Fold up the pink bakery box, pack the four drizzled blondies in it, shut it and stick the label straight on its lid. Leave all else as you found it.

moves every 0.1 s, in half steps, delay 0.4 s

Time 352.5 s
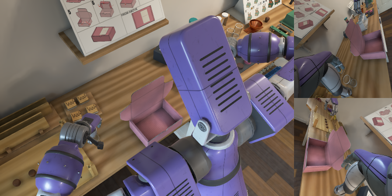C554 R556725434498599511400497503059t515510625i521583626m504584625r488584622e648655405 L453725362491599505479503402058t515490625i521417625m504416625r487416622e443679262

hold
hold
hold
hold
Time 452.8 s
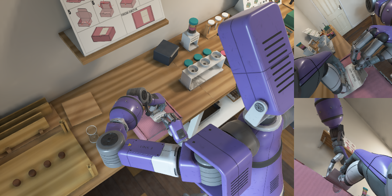C554 R524760400454538580481407533000t516538625i521552626m504554625r488552621e621751380 L517764413500600500420500441036t515479624i521428625m504427625r488426622e476697333

Rt500495499i500510500m500507500r500509500
Rt499495498m500506500 Li500497500
Lt499503500
Rr500502500
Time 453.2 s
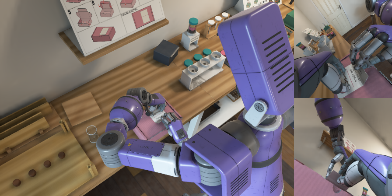C554 R524760400454538580481407533009t516532625i521555625m504557625r488556621e621751380 L517764413500600500420500441037t515479624i521427626m504427625r488426622e476697333

Lt499503500
Rt500502500 Lt499503500
Re493498515
Rt500503500e486496527 Lt498503500i500499500
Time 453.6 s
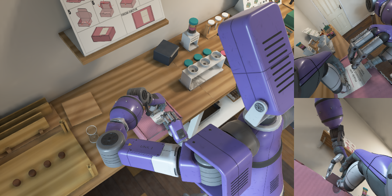C554 R524760400454538580481407533024t515526624i521564625m504564625r488564621e621751380 L517764414500600500420500441038t516479625i521425626m504427625r488426622e476697333

R501500498t499503500e487494530
R510498490500496500500e504496521 Lt498503500i501500500m501499501
R520494480500492500500t499503500
R531490476500488500500t499505500
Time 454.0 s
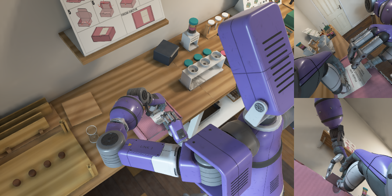C554 R524760400454538580481407533024t515526624i521564625m504564625r488565621e621751381 L517764414500600500420500441038t515479624i521426625m504427625r488426622e476698333

R541484479500482500500t498507499 Lt499498500i499501500m499500501
R558474500500472500500t498508499e574478567 Lt499492499i499504499m499501500
R574466525500464500500t500503499e597458600 Lt499488498i499507499m499502500
R579458551500464500500t501500500e610436610
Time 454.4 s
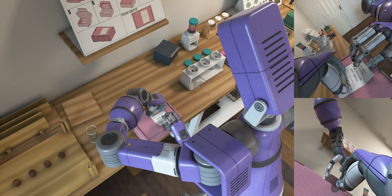C554 R527760398451537578480407532026t516524625i521564625m504564625r488565621e621750386 L517764414501600500420500441039t516480624i522426625m505428625r488426622e476697333

R580450564500466500500e613414605 Lt499493499i500503500
R577446570500468500500e606394595 L497510498t500499500i500499500
R570452567502472501500e594390575 Lt500504501m500499501
R557460557502478501500e575402553 Lt500505501i500497501
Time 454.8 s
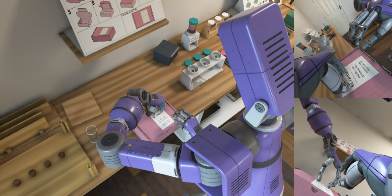C554 R540754399435538566474407527019t514531624i521564625m504564625r488565621e637746399 L517764413500600500420500441031t516475623i521430625m504428624r488426622e476697333

R542472540500486500500e551426532 Lt499506501m500498501
R521486521500492500500 Lt499507502i500497501
R505496509
hold
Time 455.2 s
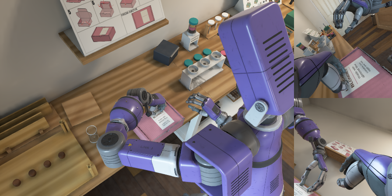C554 R554744411423538551469407521020t515530624i521564625m504564625r488565621e659725419 L517765414501600501419501441025t516470623i521432624m504429624r488426622e476698333

R499500502 Lt500506501
L498510496i500497501
L504510488
L513510477
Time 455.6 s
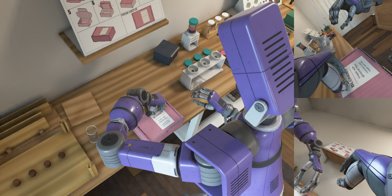C554 R559740416419538545467407518020t515530624i521564625m504564625r488565621e666714424 L517764414501600501420501441028t516472623i521431625m504429624r488426622e476698333

L520510467
L522510464i501498500
L524510463
L524510463
L522510464e496496482
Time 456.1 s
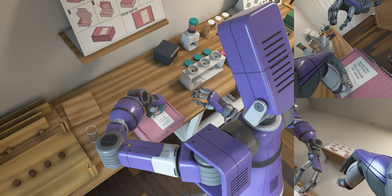C554 R559740416419538546467407518020t515530624i521564625m504564625r488565621e666714424 L518764412500600501420501441032t515476624i520429625m504428625r488426622e475698332

L523510467
L518512473
L512514481
hold
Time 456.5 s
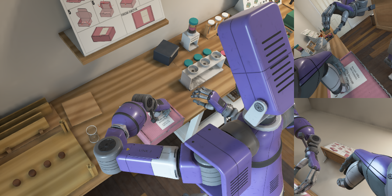C554 R559740416419538546467407518020t515530624i521564625m504564625r488565621e666714423 L523765405500600501420500441035t514478624i521428625m504428625r488426622e474697327

hold
hold
hold
Rt500494500i500506500m500506500r500506500 L500492493t503502501i500498501m500497501r500499500
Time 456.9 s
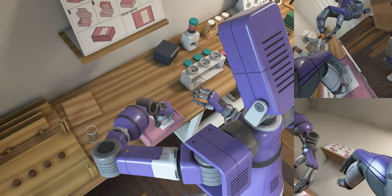C554 R559740416419538546467407518020t515530624i521564625m504564625r488565621e666714423 L526765401500600501420500441035t512478624i521428625m504428625r488426622e474697325

Rt500488500i500511500m500511500r500511500 L497470490t502508501i500492501m500492501r500493500
Rt500484500i500516500m500516500r500516500 L482454484502500501500t501515500i500486500m500486500r500486500
Rt500482500i500517500m500517500r500517500 L466454466503500502500t500515500i500485500m500486500r500486500
Rt500485500i500515500m500515500r500515500 L444456444503500502500i500490499
Rt500490500 L429456428503500502500
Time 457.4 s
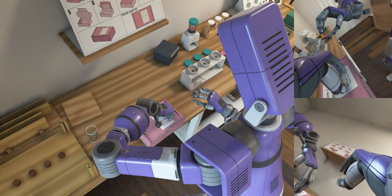C554 R559740416419538546467407519022t515529624i521565625m504565625r488566621e666714423 L526765400500600500419500441036t514479624i521427626m504427625r488426622e474696324

L420454421505500504500
L418452419505500504500
L420452420505500504500
L423454423505500504500
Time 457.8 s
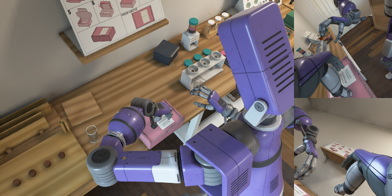C554 R559740416419538546467407518061t515509625i521585626m504585625r487586621e666714423 L519755393498600502420500441067t515494625i521412626m504412626r488411622e471691314

L438464437503500502500
L454474455502500501500
L474488478
L489496494499500502500
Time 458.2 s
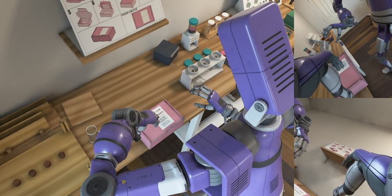C554 R559740416419538546467407518070t515504624i521589626m504589625r487590621e666714423 L502744377496600506420500440070t515496625i521411625m504411626r488411622e473683290

hold
L502500501
hold
hold
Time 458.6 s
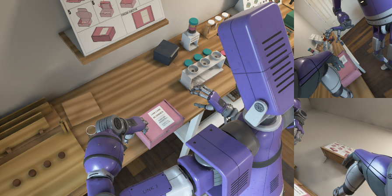C554 R559740416419538546467407518070t515504624i521589626m504589625r487590621e666714423 L492738366494599509420501440070t515496625i521411625m504411626r488411622e477678278

hold
hold
hold
hold
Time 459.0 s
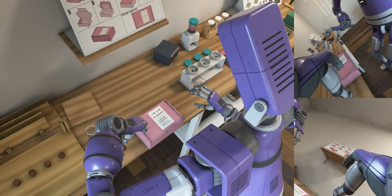C554 R559740416419538546467407518070t515504624i521589626m504589625r487590621e666714423 L492738366494599508420500441070t515496625i521411625m504411626r488411622e477678278

hold
hold
hold
hold
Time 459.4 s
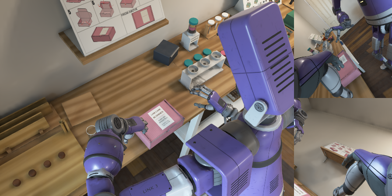C554 R559740416419538546467407518070t515504624i521589626m504589625r487590621e666714423 L492738366494599508420500441070t515496625i521411625m504411626r488411622e477678279

hold
hold
hold
hold
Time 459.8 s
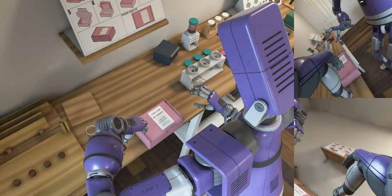C554 R559740416419538546467407518070t515504624i521589626m504589625r487590621e666714423 L492738366494599508420500441070t515496625i521411625m504411626r488411622e477678279

done
